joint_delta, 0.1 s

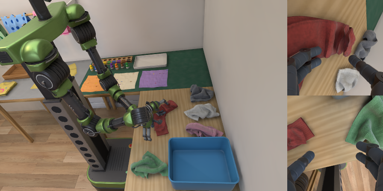R joints 11 5 115 44 -112 109, 474 -225 162, 0 0 -100, -18 -98 0, 78, tips 0 -48 146, 12 47 147, -12 47 147. L joints -44 10 66 -91 -87 -76, 543 72 48, 56 52 -64, 47 44 77, 50, tips 0 34 145, 12 -33 147, -12 -33 146. Torso joints 679. Base. Camera 651 -893 1062, -18 73 -66, 98 9 -17

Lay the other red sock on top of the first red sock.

R500500500500500500501t500500499i500500500m500500500 L509491548557513457501t500500500i500500500m500500500 B500500500
